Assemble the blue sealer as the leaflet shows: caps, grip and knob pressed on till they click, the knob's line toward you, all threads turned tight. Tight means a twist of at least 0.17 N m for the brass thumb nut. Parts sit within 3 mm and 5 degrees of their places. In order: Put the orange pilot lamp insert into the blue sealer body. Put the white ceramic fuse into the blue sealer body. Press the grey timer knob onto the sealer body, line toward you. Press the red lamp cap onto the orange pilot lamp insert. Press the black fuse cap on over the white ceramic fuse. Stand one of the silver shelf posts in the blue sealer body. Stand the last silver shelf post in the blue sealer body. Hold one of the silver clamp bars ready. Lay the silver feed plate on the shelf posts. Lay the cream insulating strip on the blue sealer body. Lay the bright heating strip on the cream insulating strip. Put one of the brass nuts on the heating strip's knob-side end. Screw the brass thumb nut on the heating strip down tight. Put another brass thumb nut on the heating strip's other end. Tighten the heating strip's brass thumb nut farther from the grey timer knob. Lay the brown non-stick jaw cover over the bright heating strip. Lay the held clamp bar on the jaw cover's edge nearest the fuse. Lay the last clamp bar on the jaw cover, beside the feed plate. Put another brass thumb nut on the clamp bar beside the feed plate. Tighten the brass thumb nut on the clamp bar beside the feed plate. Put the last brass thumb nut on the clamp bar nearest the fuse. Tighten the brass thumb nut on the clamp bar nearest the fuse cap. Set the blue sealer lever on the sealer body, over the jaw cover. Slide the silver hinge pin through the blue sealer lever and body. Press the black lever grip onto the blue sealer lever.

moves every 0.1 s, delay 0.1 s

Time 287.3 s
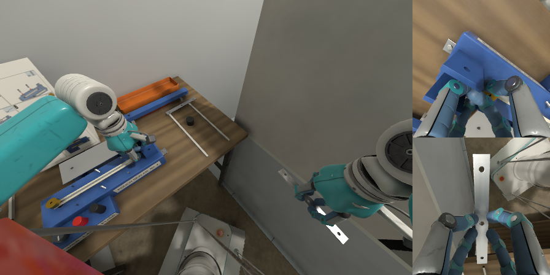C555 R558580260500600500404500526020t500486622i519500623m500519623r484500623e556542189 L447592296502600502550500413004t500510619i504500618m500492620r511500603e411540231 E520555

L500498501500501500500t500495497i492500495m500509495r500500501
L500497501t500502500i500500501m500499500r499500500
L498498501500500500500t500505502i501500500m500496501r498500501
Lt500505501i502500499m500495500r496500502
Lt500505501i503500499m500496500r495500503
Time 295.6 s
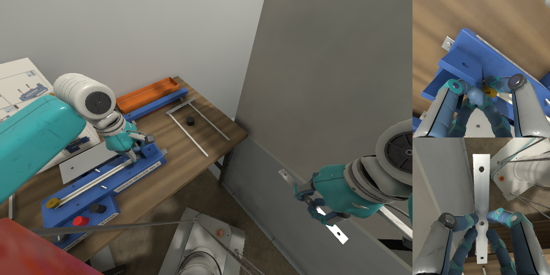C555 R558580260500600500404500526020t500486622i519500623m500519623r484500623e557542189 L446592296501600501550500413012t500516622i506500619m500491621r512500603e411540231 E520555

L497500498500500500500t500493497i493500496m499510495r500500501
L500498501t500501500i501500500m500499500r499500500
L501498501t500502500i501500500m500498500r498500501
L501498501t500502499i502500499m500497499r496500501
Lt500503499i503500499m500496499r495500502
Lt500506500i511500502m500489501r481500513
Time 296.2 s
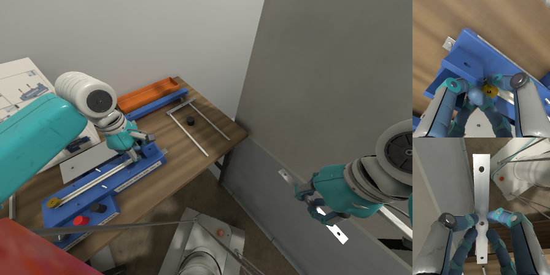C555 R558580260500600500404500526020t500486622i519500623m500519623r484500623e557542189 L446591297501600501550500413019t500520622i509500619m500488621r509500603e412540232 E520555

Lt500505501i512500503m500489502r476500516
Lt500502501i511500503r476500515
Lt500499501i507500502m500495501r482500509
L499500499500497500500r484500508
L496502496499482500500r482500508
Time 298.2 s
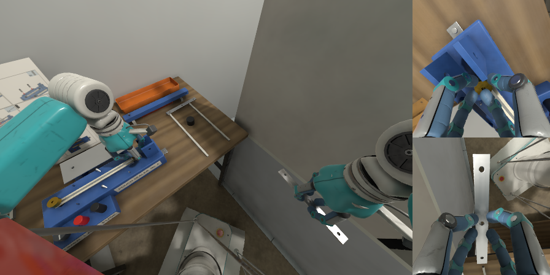C555 R558580260500600500404500526020t500486622i519500623m500519623r484500623e557542190 L445591296500600501575501434022t500520623i514500624m500485623r493500617e418541228 E520555

Lm500499500
hold
Lt500489495i484500492m500516492r502500500
Lt500479488i470500481m500530480r515500491
L501505500499501500500t500473482i463500469m500537469r524500481
L500504499499506500500i466500471m500536470r520500484
L498502496499512500500i469500474m500533472r513500489
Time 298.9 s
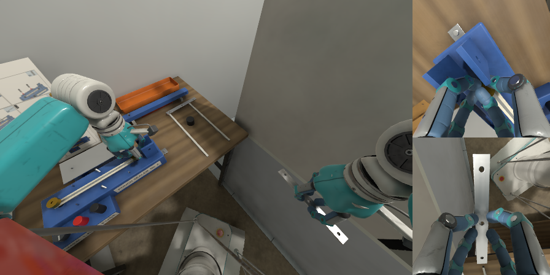C555 R558580260500600500404500526020t500486622i519500623m500519623r484500623e557542189 L445592296500600501573500431013t500516621i507500620m500489621r508500606e417541228 E520555

L497502495499515500500m500531474r503500501
L496501494499515501500i473500477m500530475r498500506
L495501494499515501500
L495501495499514501500
L495501495499509501500
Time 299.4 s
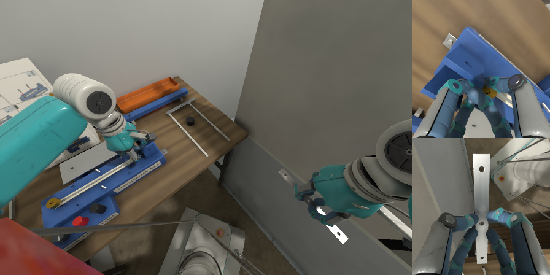C555 R558580260500600500404500526020t500486622i519500623m500519623r484500623e557542189 L446592296501600501552501415011t500516621i506500619m500491620r512500603e412540231 E520555

hold
hold
L497500498500500500500t500481488i478501483m500523483r499500503
L500498501t500493497i492500495m500509495r500500501
Lt500501500i501500500m500499500r499500500
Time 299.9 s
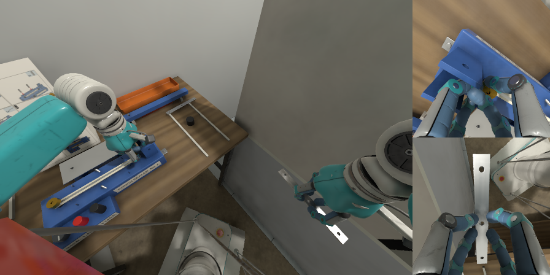C555 R558580260500600500404500526020t500486622i519500623m500519623r484500623e557542189 L446592296501600501550500413012t500516621i506500619m500491621r512500603e412540231 E520555

L500498501t500502500i502500500m500498500r498500501
Lt500503500i503500500m500497500r497500502
Lt500503500i503500500m500496500r495500503
Lt500507500i511500502m500490501r481500513
Lt500505501i512500503m500490502r476500516
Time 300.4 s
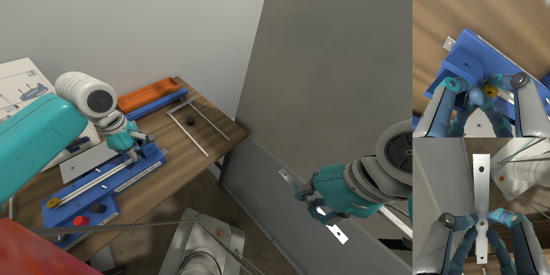C555 R558580260500600500404500526020t500486622i519500623m500519623r484500623e557542189 L447591297501600501550501413023t500522622i512500620m500485621r505500607e412540232 E520555

Lt500502501i511500503m500492502r476500515
L500499499500497500500t500499501m500495501r482500509
L496501496499482500500i504500501r482500508e508502492
L493503493499468501500r480500508e516502485
L494504493499474501500r477500508
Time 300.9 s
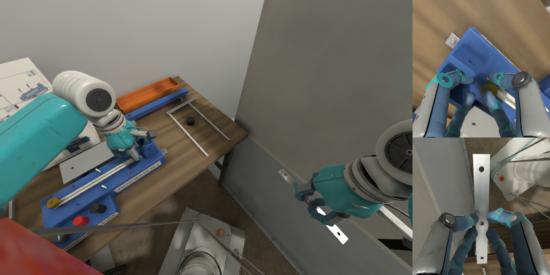C555 R558580260500600500404500526020t500486622i519500623m500519623r484500623e557542189 L446591296501600501569500427033t500523623i523500623m500477623r491500616e416541229 E520555

Lr474500509
Lr471500509
Lr469500510
Lt500495500i496500500m500503500r483500509
Li495500500m500504500r491500507
L497505496t500495500i495500500r493500506
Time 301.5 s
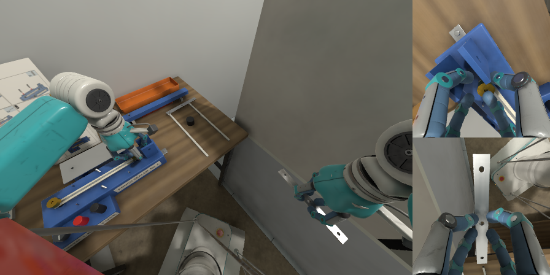C555 R558580260500600500404500526020t500486622i519500623m500519623r484500623e557542189 L445591296500600502575501434030t500521623i522500623m500478623r489500617e417541228 E520555

Lt500495500i495500500m500504500r494500506
Lt500499500i495500500m500504501r493500507
Li495500500m500504501r493500507
Lt500500499i495500500m500505500r494500506
Li495500500m500506499
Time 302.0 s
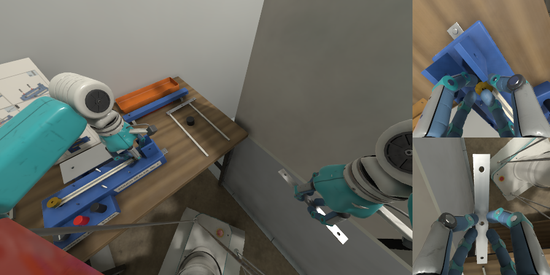C555 R558580260500600500404500526020t500486622i519500623m500519623r484500623e557542189 L445591296500600501575501434022t500519624i515500623m500483624r493500617e417541228 E520555

L500505499i499500499m500506499r494500506
Lm500501499
Li500500499
Lr494500506
Lr494500506
Lt500494497i491500496m500509496r496500503
L501505500499501500500t500483491i476500485m500524485r510500495
L501505500499506500500t500475484i465500472m500535473r521500484
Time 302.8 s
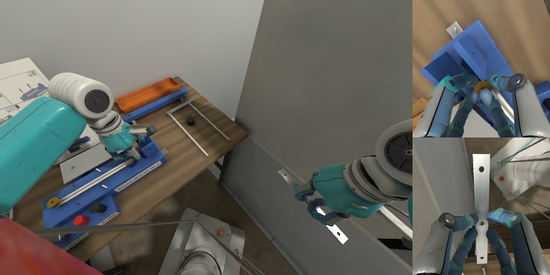C555 R558580260500600500404500526020t500486622i519500623m500519623r484500623e557542189 L445591296500600501575501434019t500518623i514500623m500485623r494500617e417541229 E520555

L500505499499512499500t500473482i465500470m500536470r523500482
L498503497499514500500i469500474r515500488
L497502496500515500500t500475483i469500473m500533473r511500492
L496501495499515500500i472500475m500531474r500500504
L495501495499514501500i473500476m500530475
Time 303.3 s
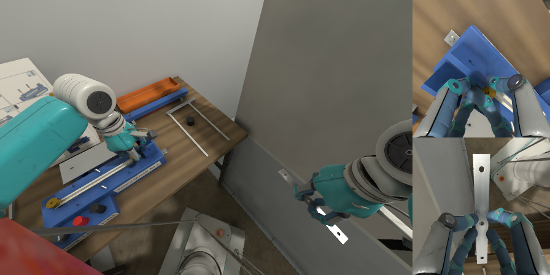C555 R558580260500600500404500526020t500486622i519500623m500519623r484500623e557542189 L446592296501600501558500419012t500516621i507500619m500490621r512500603e412540230 E520555

L495501495499509501500
hold
hold
L497499498500500500500t500481488i478501483m500523483r499500503
L500498501t500493497i492500495m500509495r500500501
L500498501t500501500i501500500m500499500r499500500
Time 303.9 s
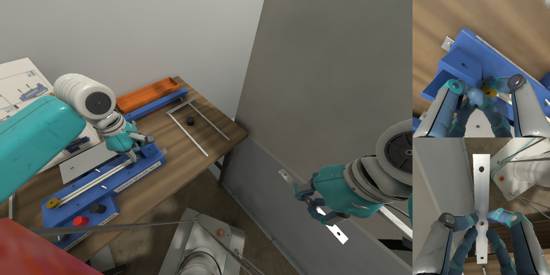C555 R558580260500600500404500526020t500486622i519500623m500519623r484500623e557542189 L446592296502600501550500413012t500516622i506500619m500491621r512500603e411540232 E520555

L500498501t500502500i502500500m500498500r498500501
Lt500503500i503500500m500497500r496500502
Lt500503500i503500500m500496500r495500503
Lt500506500i511500501m500490501r481500512
Lt500506501i512500503m500490502r476500516
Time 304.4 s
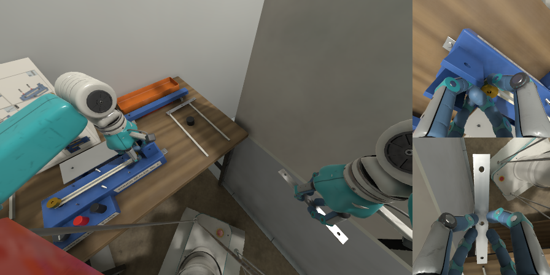C555 R558580260500600500404500526020t500486622i519500623m500519623r484500623e557542189 L446591297501600501550500413021t500521622i511500620m500487621r508500605e411540232 E520555

Lt500502501m500492502r476500515
L500499499500497500500i506500502m500495501r482500509
L497501496499482500500r482500508
L493503493499468501500i502500500r480500508
L494503493499475501500r477500509
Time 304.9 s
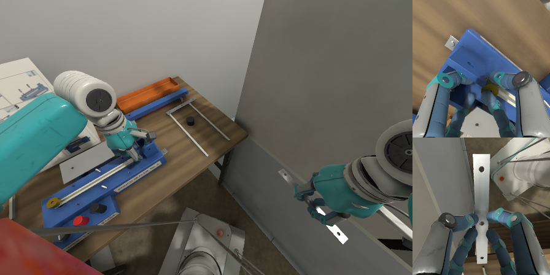C555 R558580260500600500404500526020t500486622i519500623m500519623r484500623e557542189 L446591297502600501558500419034t500524623i522500623m500477623r491500616e413541231 E520555

L497503495499489501500i501500500r474500509
Lr471500509
Lr469500510
L497504496t500495500i497500500m500503500r483500509
L497505496i496500500m500504500r492500507
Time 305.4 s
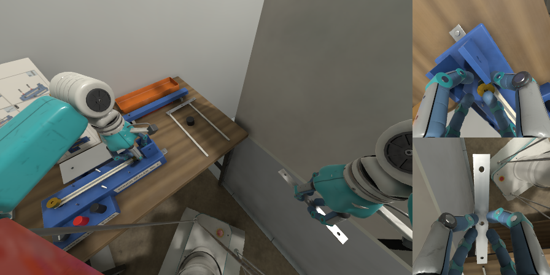C555 R558580260500600500404500526020t500486622i519500623m500519623r484500623e557542189 L446591296501600501575501434034t500524623i523500623m500477623r488500617e418541228 E520555

Lt500495500m500504500r494500506
Lt500495500i496500500m500504500r494500506
L499505498t500495500i496500500m500504500r494500506
Lt500500499i496500500m500504500
Lt500500499i496500500m500505500r494500506
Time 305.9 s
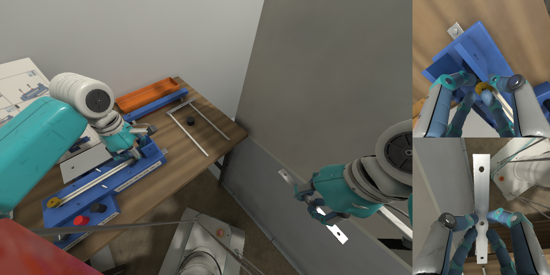C555 R558580260500600500404500526020t500486622i519500623m500519623r484500623e557542189 L445591296500600501575501434023t500518624i518500623m500482623r492500617e418541228 E520555

Li495500500m500505500
L500505499m500503500
Li499500500m500500499
Li498500499m500503499r490500506
Lt500488495i483500491m500518491r504500500
Lt500478487i470500479m500531479r516500490
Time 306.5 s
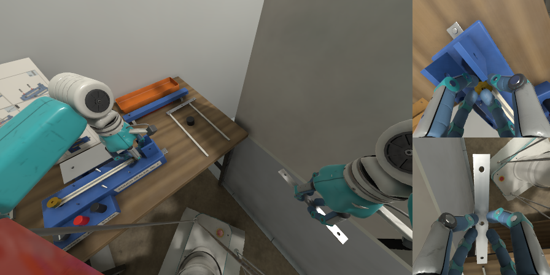C555 R558580260500600500404500526020t500486622i519500623m500519623r484500623e557542189 L445591296500600501575501434019t500518623i513500623m500485623r493500617e418541228 E520555

Lt500473481i464500468m500537468r525500481
L499504498499501500500i466500471m500537469r520500484
L498502496499506500500t500475483i469500474m500534472r513500490
L497502495499512501500i471500474r502500502
L494501493499515501500t500480486i474500476r499500505
